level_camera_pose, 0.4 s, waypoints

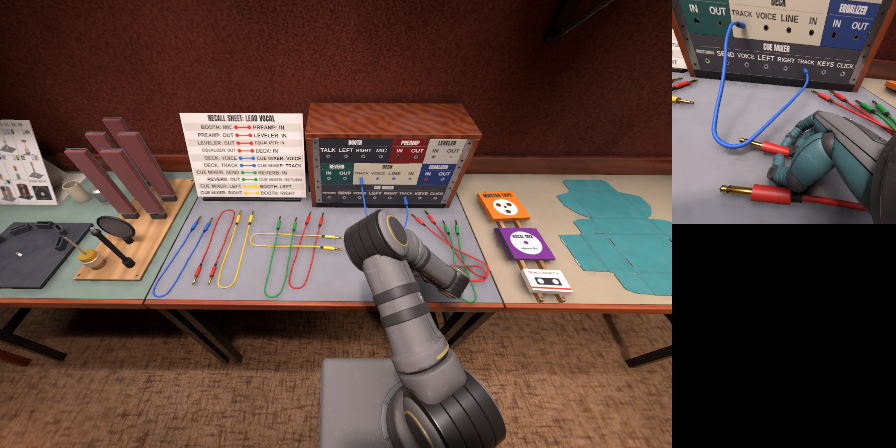R 196 713 460, -60 77 21, 33 0 94, 3, tips 15 28 91, 15 51 92, 5 36 62. Base. Head 0 49. Camera 711, 0 75 66, 100 0 0
R549678365440577521533500594003t500500500i500500500m500500500 B500500500 E500500

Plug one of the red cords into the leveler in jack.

R549679365440577521533500594000t501509495i502489494m500501497
